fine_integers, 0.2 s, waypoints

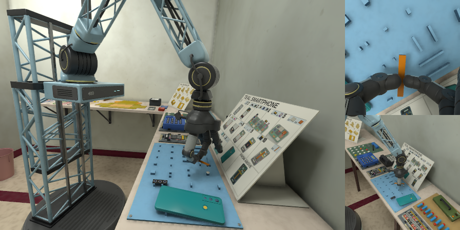R 705 -170 48, 2 3 -100, 41 91 3, 2, tips 0 -14 158, 30 113 167, 0 11 160, -30 114 166. Camera 740 -684 314, -25 94 -22, 96 27 6
70468,-16985,4769,6635,30578,450,196,0,-1418,15775,3034,11315,16655,0,1108,16019,-3034,11445,16558

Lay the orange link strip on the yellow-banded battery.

68165,-12445,4769,12235,28818,319,0,0,-1224,15677,3034,11864,16164,0,823,15891,-3034,11999,16034
